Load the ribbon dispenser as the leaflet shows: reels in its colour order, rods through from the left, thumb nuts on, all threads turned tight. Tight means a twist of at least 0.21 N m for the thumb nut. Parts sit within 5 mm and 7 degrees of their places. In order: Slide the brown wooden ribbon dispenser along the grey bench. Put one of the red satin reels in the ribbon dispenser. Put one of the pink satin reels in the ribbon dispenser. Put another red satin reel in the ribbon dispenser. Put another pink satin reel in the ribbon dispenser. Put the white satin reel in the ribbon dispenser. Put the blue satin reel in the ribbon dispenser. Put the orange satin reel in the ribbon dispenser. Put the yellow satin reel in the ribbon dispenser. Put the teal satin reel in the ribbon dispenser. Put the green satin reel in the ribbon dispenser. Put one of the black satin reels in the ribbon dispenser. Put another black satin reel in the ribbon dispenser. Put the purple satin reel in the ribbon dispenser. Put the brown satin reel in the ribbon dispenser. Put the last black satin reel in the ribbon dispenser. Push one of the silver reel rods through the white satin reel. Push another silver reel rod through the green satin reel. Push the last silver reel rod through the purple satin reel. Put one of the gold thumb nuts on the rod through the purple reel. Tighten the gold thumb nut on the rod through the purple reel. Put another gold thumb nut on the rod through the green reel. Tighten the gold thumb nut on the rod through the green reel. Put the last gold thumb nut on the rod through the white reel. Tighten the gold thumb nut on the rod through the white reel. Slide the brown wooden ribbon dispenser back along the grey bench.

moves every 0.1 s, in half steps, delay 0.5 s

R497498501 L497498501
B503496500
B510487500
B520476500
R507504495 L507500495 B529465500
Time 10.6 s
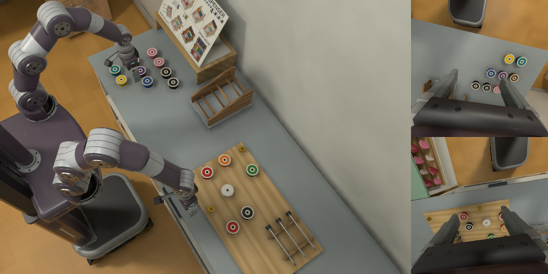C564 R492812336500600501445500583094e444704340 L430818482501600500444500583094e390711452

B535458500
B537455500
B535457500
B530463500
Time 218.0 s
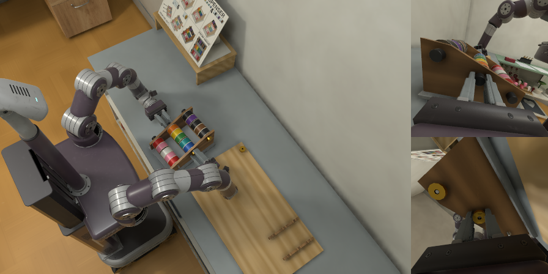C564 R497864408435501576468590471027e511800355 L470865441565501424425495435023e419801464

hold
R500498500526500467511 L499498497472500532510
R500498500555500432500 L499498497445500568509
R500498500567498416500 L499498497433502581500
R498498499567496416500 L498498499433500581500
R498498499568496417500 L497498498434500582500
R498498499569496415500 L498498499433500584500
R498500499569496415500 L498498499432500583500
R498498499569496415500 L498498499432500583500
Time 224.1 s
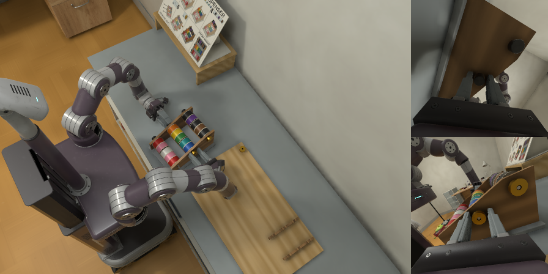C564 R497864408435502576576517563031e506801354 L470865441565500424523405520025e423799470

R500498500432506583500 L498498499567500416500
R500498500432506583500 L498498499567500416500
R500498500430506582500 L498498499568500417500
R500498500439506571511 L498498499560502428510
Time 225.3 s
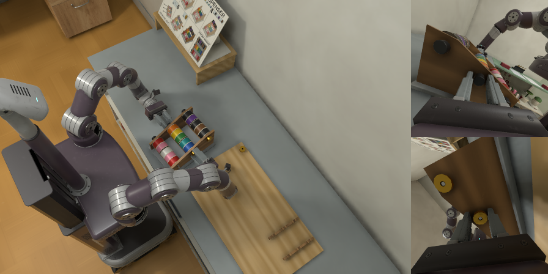C564 R497864408435502576490599489038e510800355 L470865441565500424429465439032e420800465

R498498499568496417500 L499498497433500581500
R498500499560496428462 L499498497443500571468
R498500499514500483500 L498500499487500518500
R498498499462502545500 L498500499538500455500
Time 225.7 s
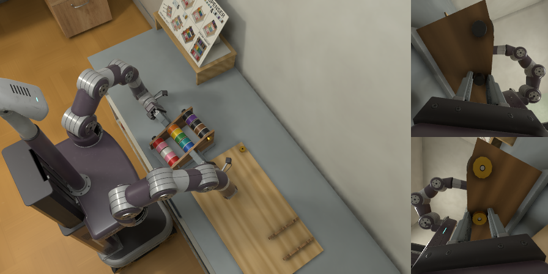C564 R497864408435502576547579538038e508801354 L470865441565500424468409472032e421799468

R500498500435504578500 L498500499563500423500
R500498500431504585500 L498498499568500417500
R500500500431506585500 L498498499568500417500
R500498500432506583500 L498498499567500416500
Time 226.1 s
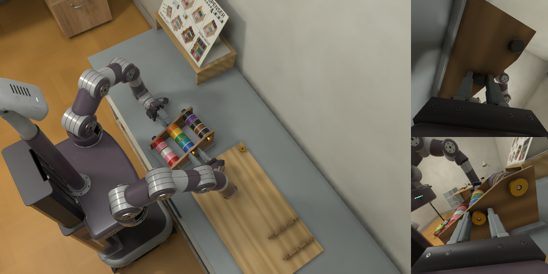C564 R497864408435502576575516564029e506802354 L470865441565500424523405519023e423799470

R500498500430506582500 L497498501567500416500
R500498500430506582500 L497498501567500416500
R498500499430506582500 L497498501568500417500
R500500500438504573511 L497498501560500428510
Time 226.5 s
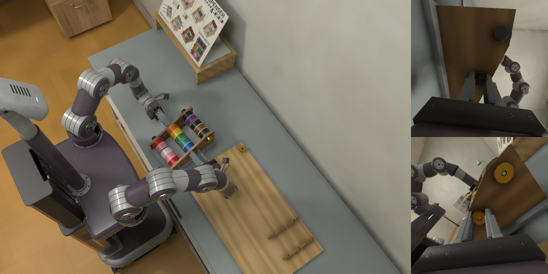C564 R497864408434502575556567548027e508801354 L470865441565501424481403483023e422799468

R500500500487502515500 L497498501513502485508
R500498500538500450500 L498498499462502545500
R498498499566498418500 L499498497435500578500
R498498499571496412500 L498498499430500586500
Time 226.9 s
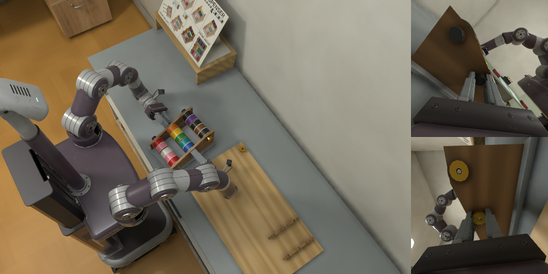C564 R497864408435501576504600502027e509800355 L470865441565500424435449444023e420800466

R498498499571496412500 L498498499430500586500
R498498499562496425462 L498500499440500576468
R498498499514498483500 L498498499487500518500
R500500500466502538500 L500498500532500461500
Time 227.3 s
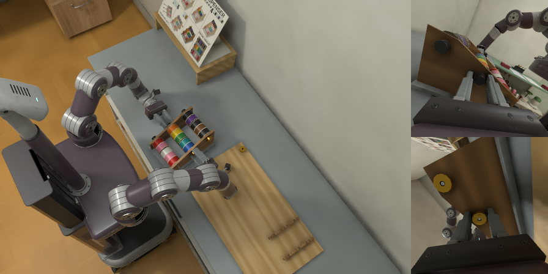C564 R497864408435502576491599490038e510800355 L470865441565501424429464439032e420800465

R500500500463502544500 L502498501535500455500
R498500499484502521500 L500500500516500479500
hold
hold
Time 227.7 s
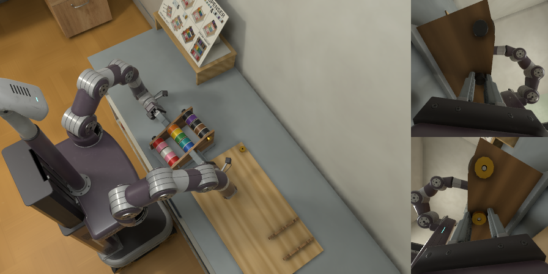C564 R497864408435502576547579539028e508801354 L470865441565500424468409473024e421799468

R498500499471502534500 L498500499529498466500
R498500499447504564500 L498500499552498438500
R500500500457504551500 L498500499541500449500
hold
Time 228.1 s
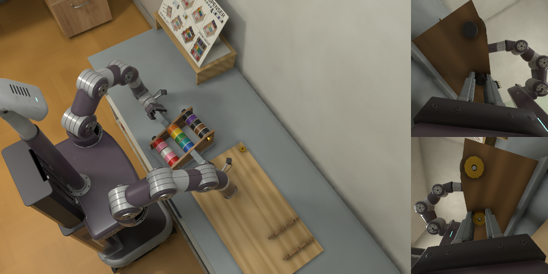C564 R497864408435502576531592524027e508801355 L470865441565500424452423459023e421800467

R498500499495500504500
L500498500501500498500
hold
R498500499497500501518 L500498500501500498512
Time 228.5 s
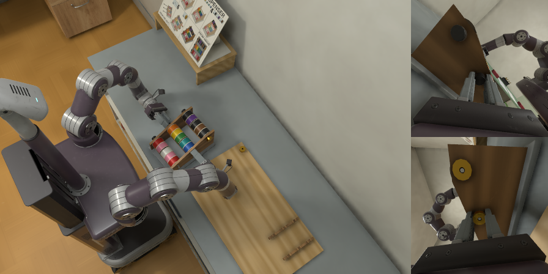C564 R497864408435501576509599506028e509800355 L470865441566501424438444445024e420800466

hold
hold
hold
R500498496 L496498500
R509498489 L490498506
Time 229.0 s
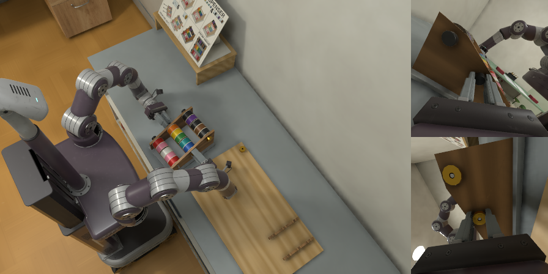C564 R497864408435501576501600499028e509800355 L470865441565500424433453442023e420800466

R523500481499500495500 L481500512499500502500
R546504480494498478500 L466504511496500507500
R569510484488496461500 L454508504495500513500
R587516501481496441500 L443512486492500518500
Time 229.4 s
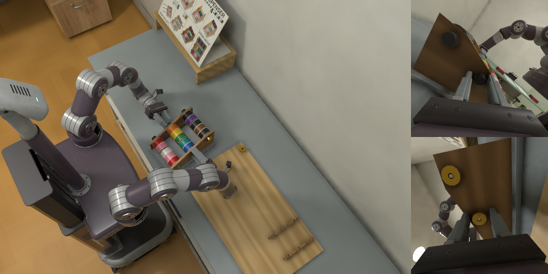C564 R497865408435502576500600498046e509800355 L470865441565500424433454442035e420800466

R599518516475496423500 L436516470489500524500
R604516528472496417500 L436518463488500525500
R607512534471498414500 L440518463489500524500
R607510538472498412500 L455514470490500517500
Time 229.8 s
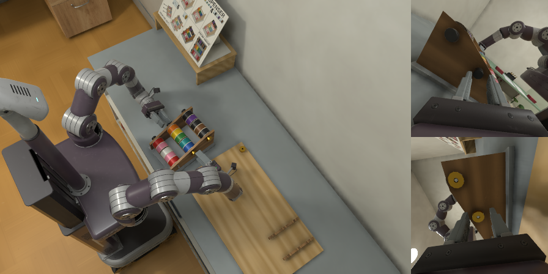C564 R504865405435511575511599495046e511799352 L465866443565501424435450443035e417800467

R607506538472494412500 L469508478493502512500
R607506538473490415500 L484504488
R600506534478490423500
R577504526485490438500
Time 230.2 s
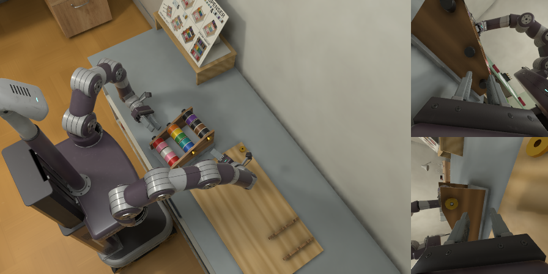C564 R524870409450554568559578482046e510789354 L453870438566506425445436447035e410799469

R550500517490492457500 L499498497
R523498508495496476500
R506498501498500492500
hold
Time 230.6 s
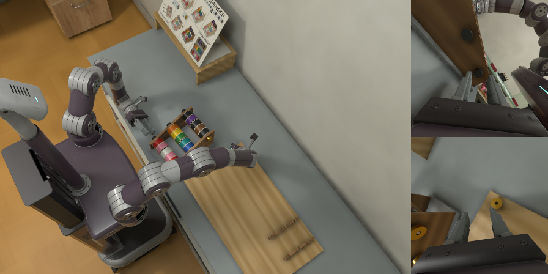C564 R546873418490584554594526477046e505780362 L447872434565507424449430450035e406800469

R498500499
hold
hold
hold
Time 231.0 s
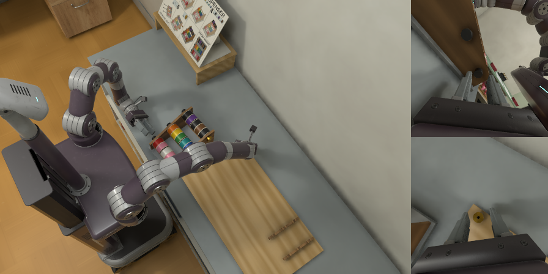C564 R555873421509587549598500481046e502780366 L447872434565507424449430450035e406800469

R498500496
hold
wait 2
R496506500500500500497 L504502493487498518500
R494516503 L507504488474496538500
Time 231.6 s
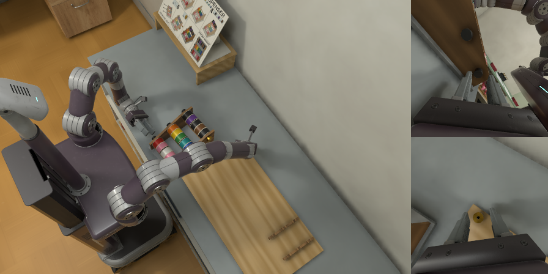C564 R555873421510587549598500481046e502780366 L447872434565507424449430450035e406800469

R491526504 L512506484465494545500
R491532504 L514506480465494545500
R494530503 L514504480465496545500
R497524501 L513500482464496546500
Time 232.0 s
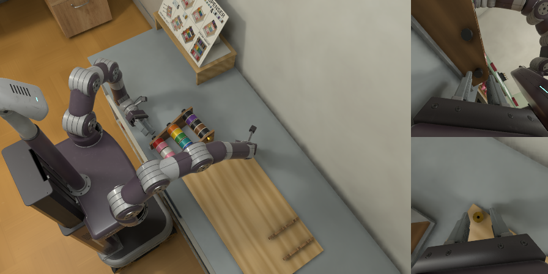C564 R555874421510587549598500481046e502780366 L447872434565507424450429451035e406800469

R497518498 L512498484463496544500
R498512499501500498460 L509498484463496544500
R498506499501500498460 L504498489463496544500
R498500499500500500470 L504498493467496541465
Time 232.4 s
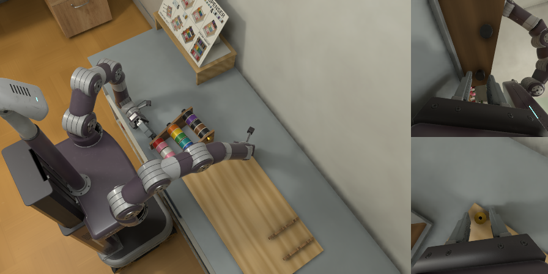C564 R554880422509587549598500481043e502784367 L450873430565508425478407470035e409800469

L502498497481496526500
hold
R499500497
hold
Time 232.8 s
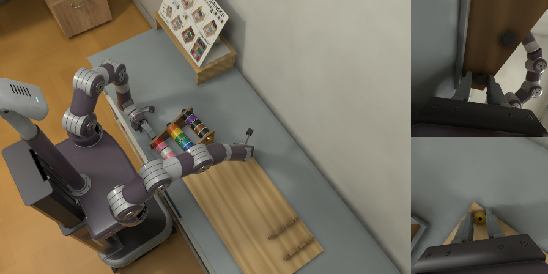C564 R554883422510587549598500481028e503787368 L453873427565508424509400498035e413800469

hold
R498490496
R491478495502502504500
R474460485507510516500
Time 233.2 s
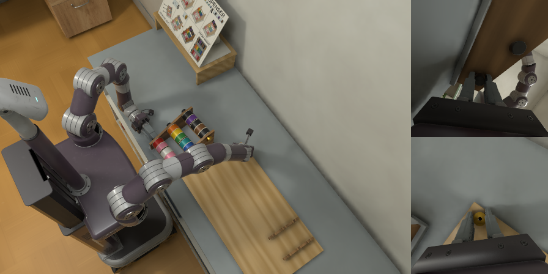C564 R554883422510587549598500481027e503787368 L453873427565508425524404511023e414800469

R453452473514518531500
R425454457521524547500
R405464445530528561500
R390478439533530567500
R386492437534528570500
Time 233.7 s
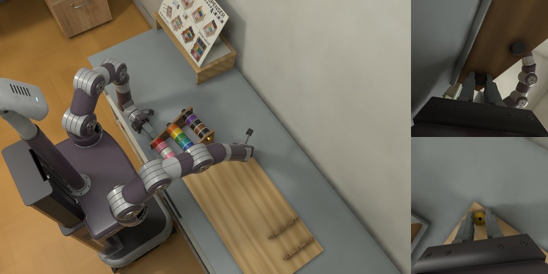C564 R553882422509586549598501480027e502786367 L453873427565508425524404511023e414800469

R385502436534528570500
R385506436534528570500
R384506440531530571500
R387506444530530573500
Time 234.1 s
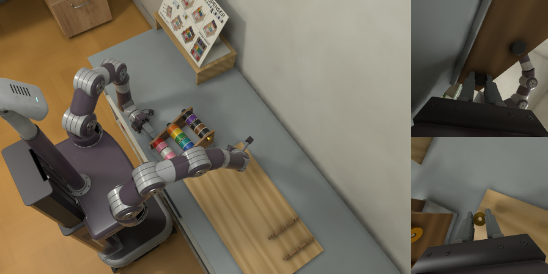C564 R539873414493579561588534466027e500776359 L453873427565508425524404511023e414800469

R391502449529532570500
R400498457525532565500
R423496470519526550500
R448496482515518534500
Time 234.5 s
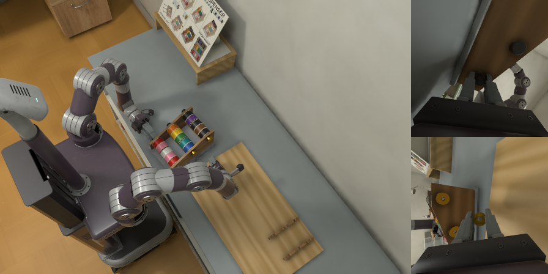C564 R516872400475555580552577463027e502778346 L453873427566508425524404511023e414800469

R473498491508510518500
R489498496
hold
hold
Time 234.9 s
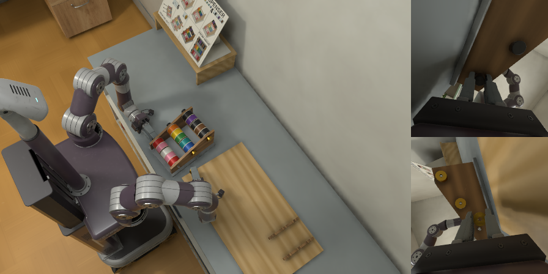C564 R495873389476526594500596473027e503789333 L453873427566508425524404511023e414800469

R496498502
R493500508
R489500515
R486500517
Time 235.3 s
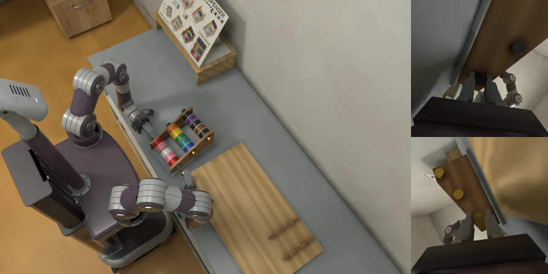C564 R489872386481516597482596480027e503794329 L453873427566508425524403511023e414800469

R486500517
R488500514
R489498512
R491498508
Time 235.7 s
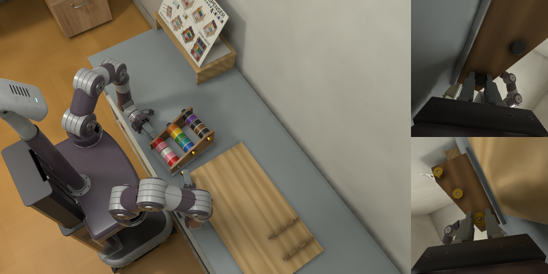C564 R488872387481517597482596480027e503794329 L453873427566508425524403511023e414800469

R491498508
R492498507
R493498505
R495498504 L498500499505502496500
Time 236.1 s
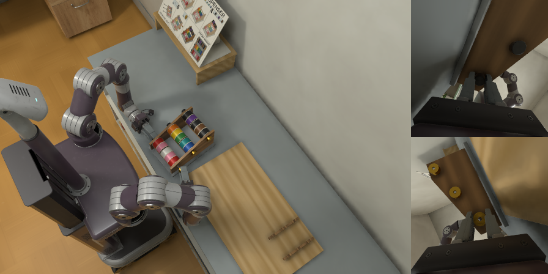C564 R485873391481517597482596480027e503795333 L453873427566508425524403511023e414800469

R496498502 L499500497527504469500
L499500497552506438500
L499500497565508422500
L499500497569508420500
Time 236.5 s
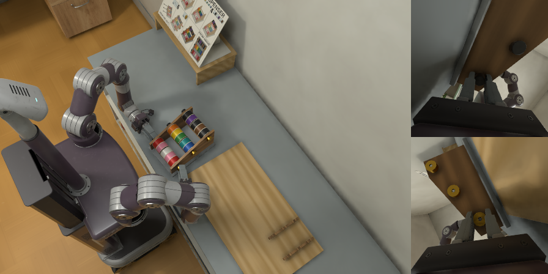C564 R484873393481517597482596480027e502795336 L453873427565508425524403511023e414800469

L499500497569508420500
L499500497567508419500
L499500497567508419500
L499500497562508425500
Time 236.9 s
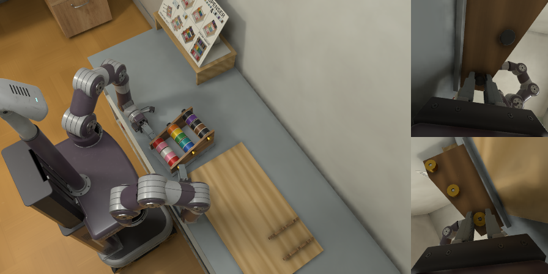C564 R483873393481516597482596480028e502795336 L453873427565507425495401486023e414800468

L499500497540504451500
L499498497515502481500
hold
hold
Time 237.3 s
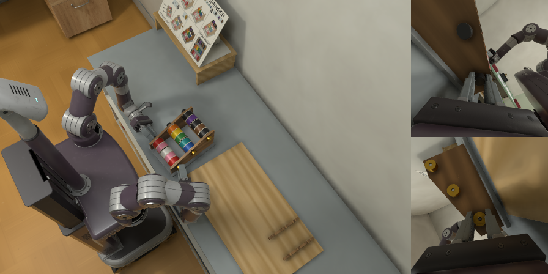C564 R483872393481516597482596480028e502795336 L453873427565508425444437445023e412800465

R497498501500500500511
hold
hold
hold
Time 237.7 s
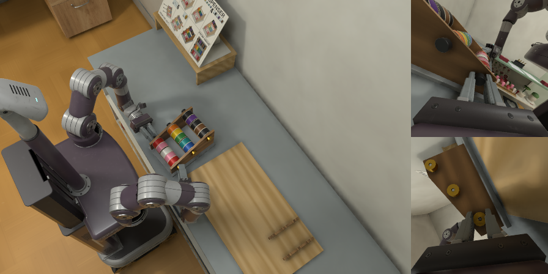C564 R483872393481516597482596480028e502795336 L453873427566508425430470435023e412800464

R498500499500498500500
R498500499500490500500
R497498498501478503500
R497498498501468503500
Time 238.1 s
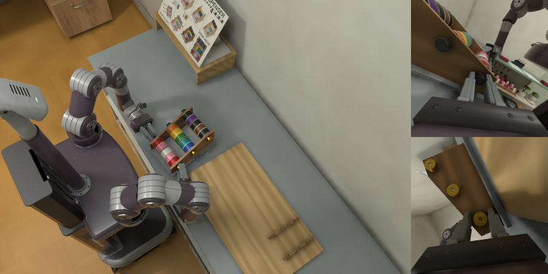C564 R483872393481516597482596480039e502795336 L453873427565508425430470435023e412800463

R494498499501462503500
R494498499501458505500
R494498499500460507500
R494498499500464504500
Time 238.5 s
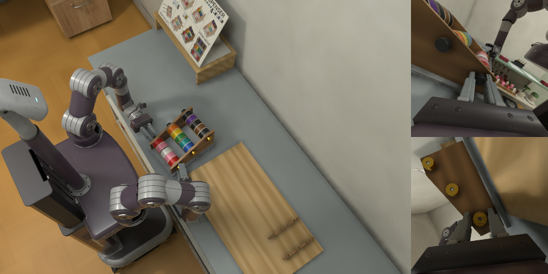C564 R483873393476516596483596479039e502795337 L453873427565508425430470436023e412800463

R494498499504470498500 L498500499495500504510
R496498500528478468500 L498500499473496531509
R497500501554482434500 L498498499451494562500
R500498500567484416500 L498498499437494577500
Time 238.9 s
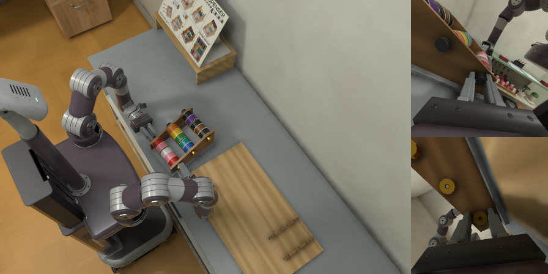C564 R482872393450514585485596476039e505795341 L453873427565508425430470436023e412800463

R498498499570486414500 L498498499434492582500
R498498499569486415500 L500498500434492582500
R498498499569484415500 L500498500435492580500
R501498498569484415500 L498498499434492579500
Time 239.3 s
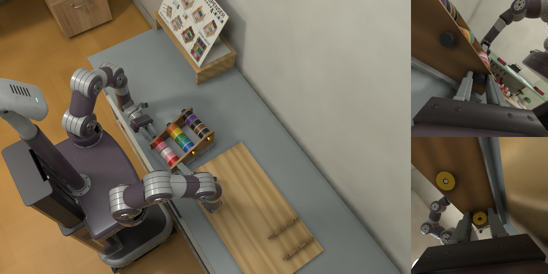C564 R481872393436512576503599487039e506797346 L453873427566508425436452440032e412801464

R500500500562486425462 L498498499443492571468
R498500499514498483500 L498500499488498516500
R502500501462510545500 L498500499537504456500
R502500501435516580500 L500500500562508425500
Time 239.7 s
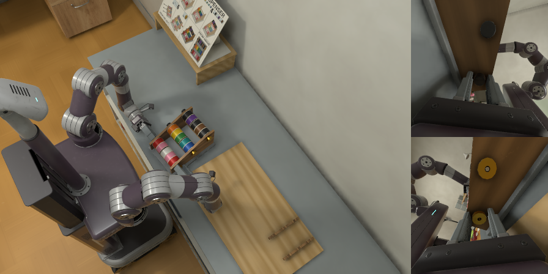C564 R481872393436513576558573537039e504798345 L453873427565508425482405474032e413800467

R502500501428516585500 L499500497567508419500
R502500501428518585500 L499500497567508419500
R500500500428518585500 L498500499567508419500
R500500500429518584500 L498500499566508421500
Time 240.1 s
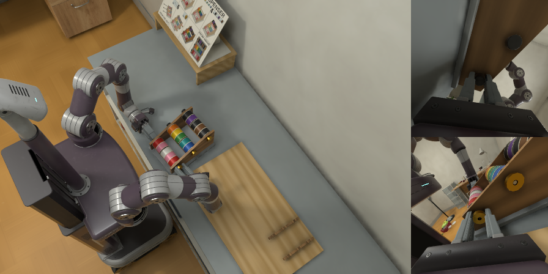C564 R481872393436512576572542555028e502798345 L453873427566508425509400498023e414800469

R500500500438514573510 L498500499558506432510
R500500500484504516500 L498498499513502485509
R498498499537492452500 L498498499463496544500
R498498499565486420500 L498498499439494574500
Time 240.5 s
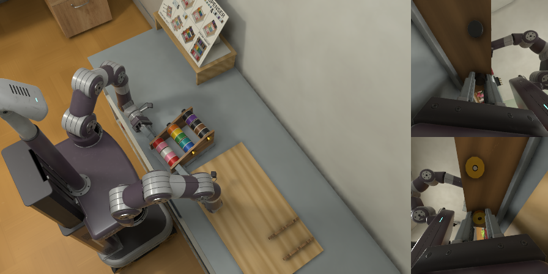C564 R481872393435511575532594513028e505798346 L453873427565508425455424453023e413800466

R498498499569484415500 L498500499435492580500
R498498499570484414500 L498500499434492582500
R498498499570486414500 L500498500434492582500
R498498499570486414500 L498498499434492579500
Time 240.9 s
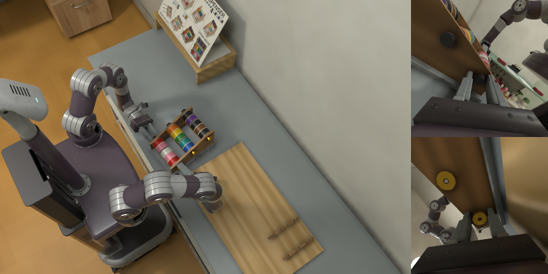C564 R481872393436512576504599487038e507798346 L453873427565508425437451440032e412800464

R500498500561486426462 L498498499444494569468
R498500499513496485500 L498498499487498515500
R500500500461508547500 L500498500537504456500
R502500501436514579500 L499500497562508425500
